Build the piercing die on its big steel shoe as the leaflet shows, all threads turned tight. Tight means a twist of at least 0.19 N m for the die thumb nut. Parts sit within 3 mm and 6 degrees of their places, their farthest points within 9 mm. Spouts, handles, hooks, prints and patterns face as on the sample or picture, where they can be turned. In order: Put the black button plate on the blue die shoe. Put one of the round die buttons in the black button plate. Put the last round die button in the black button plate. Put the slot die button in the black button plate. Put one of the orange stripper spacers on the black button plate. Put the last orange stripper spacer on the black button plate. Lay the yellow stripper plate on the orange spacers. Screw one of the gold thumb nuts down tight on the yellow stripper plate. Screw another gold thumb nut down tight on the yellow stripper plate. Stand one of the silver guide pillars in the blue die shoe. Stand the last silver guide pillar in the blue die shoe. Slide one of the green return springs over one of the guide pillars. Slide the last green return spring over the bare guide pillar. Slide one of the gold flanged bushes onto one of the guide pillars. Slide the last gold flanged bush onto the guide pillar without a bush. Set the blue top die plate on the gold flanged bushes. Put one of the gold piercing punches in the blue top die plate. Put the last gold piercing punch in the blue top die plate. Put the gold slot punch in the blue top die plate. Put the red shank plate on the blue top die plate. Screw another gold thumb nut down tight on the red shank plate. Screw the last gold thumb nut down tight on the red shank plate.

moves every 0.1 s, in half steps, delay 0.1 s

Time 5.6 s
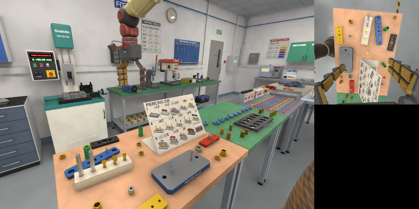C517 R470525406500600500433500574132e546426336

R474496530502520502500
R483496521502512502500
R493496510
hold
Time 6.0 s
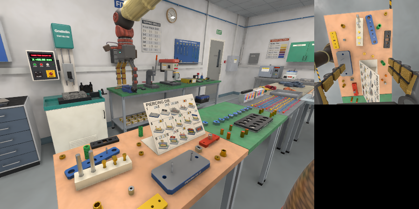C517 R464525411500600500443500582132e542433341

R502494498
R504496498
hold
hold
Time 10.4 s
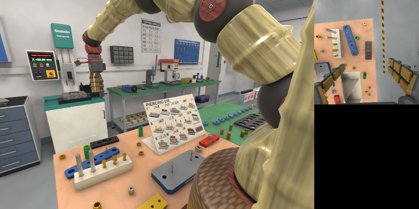C517 R419541436500600500443500582132e497448366

R504540500e489562511
R504536500e490558509
R504536498e490558509
R504536498e490560509
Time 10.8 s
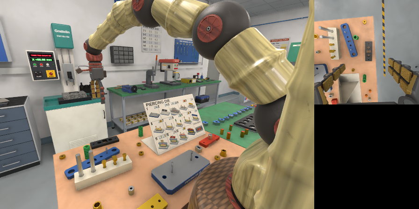C517 R419550436500600500443500582132e497457366

R504538498e490562509
R504538498e490562509
R504542498e490562509
R504540500e490562509
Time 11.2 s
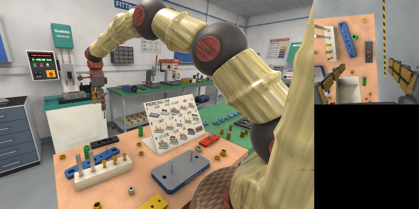C517 R419559436500600500443500582132e497466366

R504536500e490560509
R504524498e490556509
R504512498e490542509
hold
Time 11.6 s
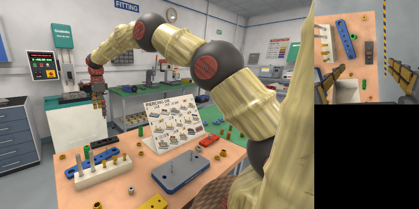C517 R419567436500600500443500582132e497475366

hold
hold
hold
hold
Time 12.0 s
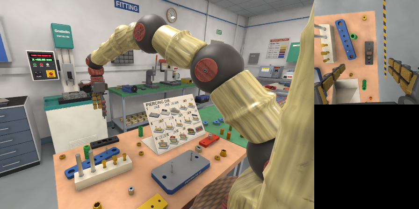C517 R420567436500600500443500582132e497476366

hold
hold
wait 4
R502498504500500500460
R501504512500500500460
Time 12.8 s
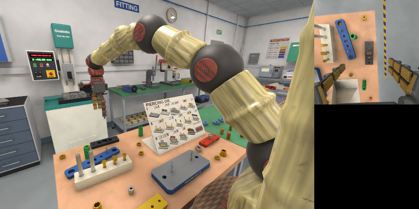C517 R419567436500600500443500582132e497476366

R499538518500502500460
R499574518
R501602512500504500500
R500602508500504502460
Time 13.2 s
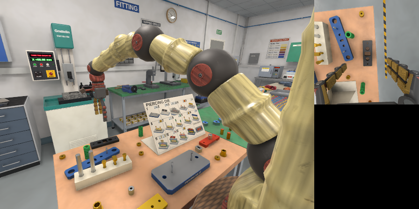C517 R419578440500600500444501583121e494482369

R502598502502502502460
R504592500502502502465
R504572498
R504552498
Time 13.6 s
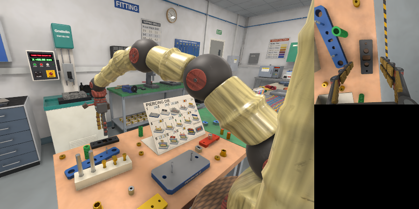C517 R418599441500600500446500584085e492491373

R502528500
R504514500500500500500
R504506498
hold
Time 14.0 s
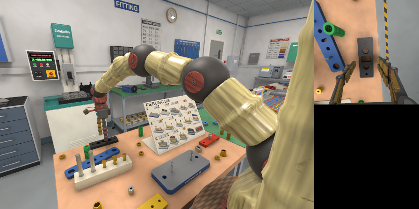C517 R418605441500600500446500584073e490495374

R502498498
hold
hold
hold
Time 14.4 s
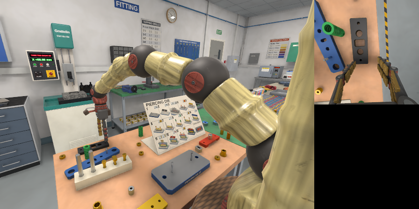C517 R418606441500600500446500584073e490496374

hold
R498480492
R489466481
R468464460
R454482441
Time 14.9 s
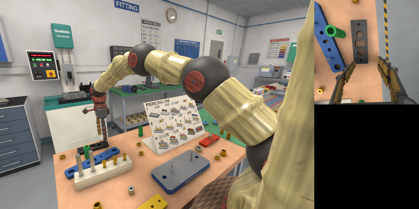C517 R417603440500600500446500584074e490494373

R459502446
R476516465
R493520486
R502514496
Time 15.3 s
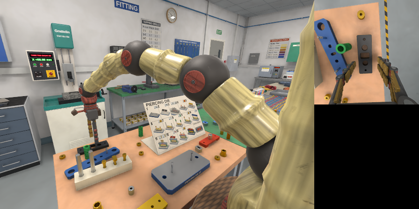C517 R409603430500600500446500584073e486494368

R504506500
R504502498
hold
hold
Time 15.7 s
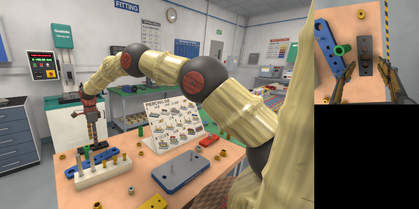C517 R408605429500600500446500584073e485495368

hold
hold
R497512490
R491526484
R493536484
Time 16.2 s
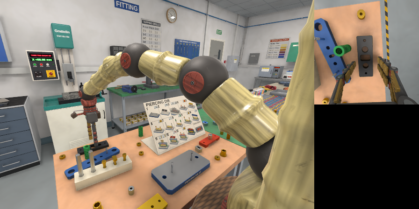C517 R408606429500600500446500584074e485496368

R495530490
R502522494
R504510498
R504502500
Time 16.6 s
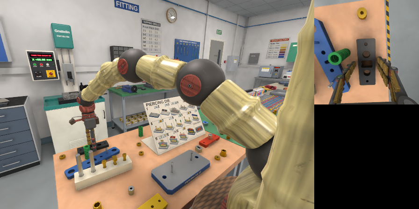C517 R406614426500600500446500584074e483500367

hold
R502496498
R502494498502502502460
R502494498502502502460
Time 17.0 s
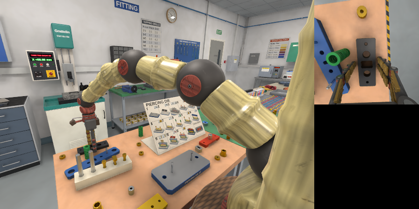C517 R407615427500600500446500584074e483500368

R504496498500500500460
hold
hold
R502494500500500500460
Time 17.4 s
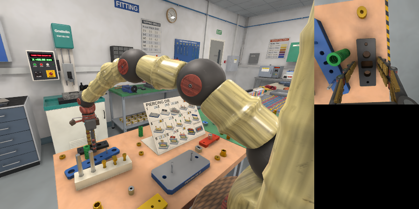C517 R407615426500600500446500584070e483500367

R502494500500500500460
R504494498500500500490
R504494498500500500490
R504494500500500500490
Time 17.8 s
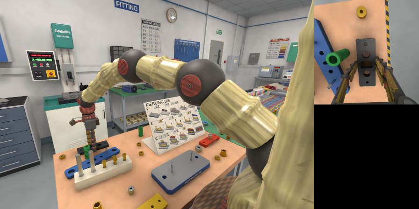C517 R407615427500600500446500584057e483500367

hold
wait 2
R502494498
hold
hold
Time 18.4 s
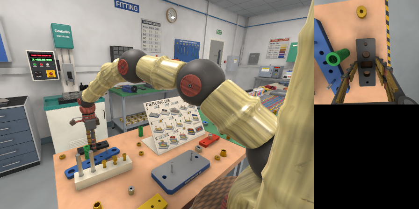C517 R407615427500600500446500584057e483500367

hold
hold
R502492498
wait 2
R502492500
hold
R502488500
R504470498
R506446498
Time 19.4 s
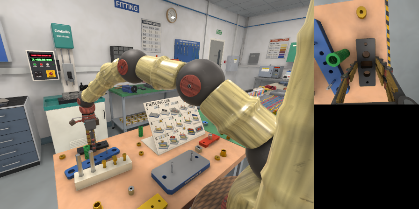C517 R406615426500600500446500584057e483500367

R512412495
R525388490
R545386483500498502500
R565400476
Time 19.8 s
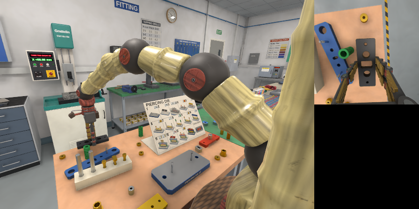C517 R408601426500600500446500584056e487490365

R584428469
R596450466500498498500
R604472462
R606484462498498498500
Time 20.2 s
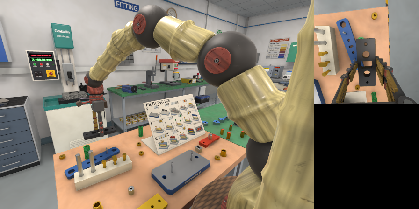C517 R424586420499600501445499584056e499471358

R608490462498498498500
R608492460
R608492460500498498500
R608494460
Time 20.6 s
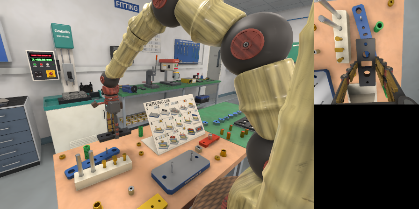C517 R446586413499600501444499583056e513458352

R606494460500498498500
R606494462498498498500
R606494462
R608494462500498500500
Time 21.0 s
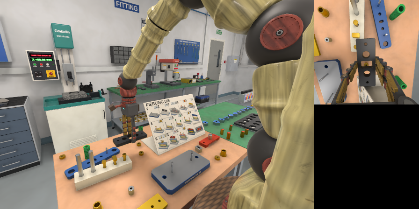C517 R469586405499600501443499582056e525450345

R608494460
R608494460500498498500
R606494460498498498500
R606494462498498498500
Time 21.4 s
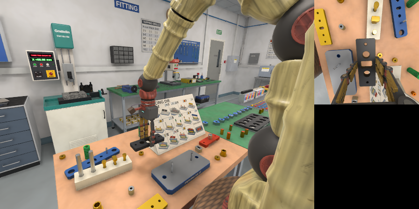C517 R491587397499600501442498581056e538444337

R606494462500498498500
R606498462500498498500
R604502460
R598504464
